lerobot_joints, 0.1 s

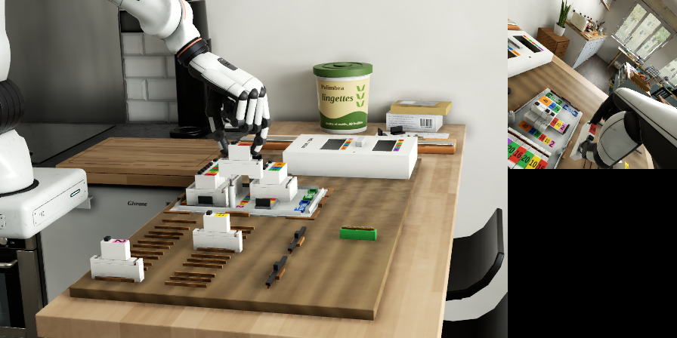R joints 1 -1 121 -7 26 -7, 604 10 166, 0 -1 -100, 100 -1 0, 23, tips 21 36 177, 21 96 178, 9 64 90, -14 60 80, -31 59 72. Torso joints 582. Base. Camera 1034 -1577 544, -24 94 -25, 97 24 -4
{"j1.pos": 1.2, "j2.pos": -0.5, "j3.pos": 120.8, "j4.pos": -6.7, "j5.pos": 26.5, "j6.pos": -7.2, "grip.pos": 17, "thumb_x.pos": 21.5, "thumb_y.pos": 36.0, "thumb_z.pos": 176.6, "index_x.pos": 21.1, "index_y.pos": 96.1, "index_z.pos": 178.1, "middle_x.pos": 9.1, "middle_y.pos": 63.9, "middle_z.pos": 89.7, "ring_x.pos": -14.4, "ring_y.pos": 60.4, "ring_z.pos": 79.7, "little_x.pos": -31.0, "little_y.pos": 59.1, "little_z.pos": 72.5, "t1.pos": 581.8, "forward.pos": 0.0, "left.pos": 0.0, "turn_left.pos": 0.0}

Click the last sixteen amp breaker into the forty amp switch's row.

{"j1.pos": -5.4, "j2.pos": 3.0, "j3.pos": 117.4, "j4.pos": -15.6, "j5.pos": 26.5, "j6.pos": 6.7, "grip.pos": 6, "thumb_x.pos": 23.4, "thumb_y.pos": 58.4, "thumb_z.pos": 170.9, "index_x.pos": 24.6, "index_y.pos": 72.6, "index_z.pos": 171.4, "middle_x.pos": 9.0, "middle_y.pos": 63.3, "middle_z.pos": 89.9, "ring_x.pos": -14.7, "ring_y.pos": 60.9, "ring_z.pos": 79.4, "little_x.pos": -30.2, "little_y.pos": 58.8, "little_z.pos": 73.0, "t1.pos": 581.7, "forward.pos": -0.1, "left.pos": 0.0, "turn_left.pos": 0.0}
